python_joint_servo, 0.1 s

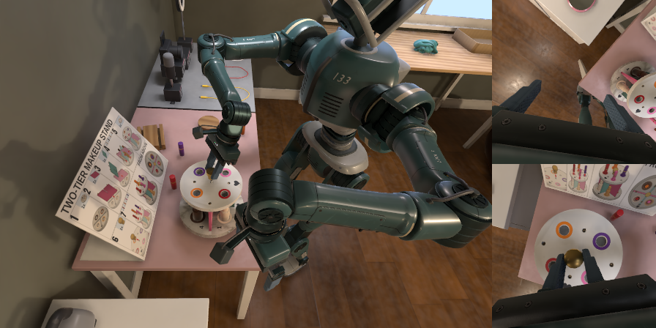R joints 90 14 -95 99 -111 82 83, 475 13 214, 35 2 -94, 7 -100 1, 30. L joints 107 53 -98 82 -81 97 -151, 514 339 324, 0 0 -100, 0 -100 0, 110. Torso joints 443. Base. Camera 664 507 836, -35 -57 -74, -89 45 8
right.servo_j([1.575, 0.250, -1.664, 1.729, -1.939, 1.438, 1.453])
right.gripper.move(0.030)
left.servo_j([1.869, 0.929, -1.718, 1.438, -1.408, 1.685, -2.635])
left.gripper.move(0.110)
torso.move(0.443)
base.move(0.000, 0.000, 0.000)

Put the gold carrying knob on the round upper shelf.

right.servo_j([1.553, 0.256, -1.681, 1.733, -1.965, 1.421, 1.460])
right.gripper.move(0.000)
